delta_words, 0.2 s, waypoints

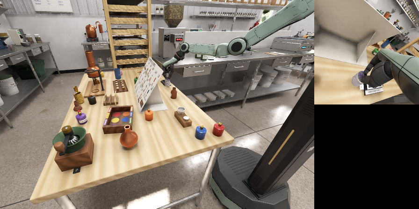R 90 376 1077, 0 100 0, -98 0 21, 0, tips 20 43 149, 21 70 150, 8 53 80, -13 50 72. Base. Camera 486, 0 52 85, 100 0 0

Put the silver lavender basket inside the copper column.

R right 21 up 25 away 19 tipaway 0t501506498i501495499m500500500r500499501 B500500500
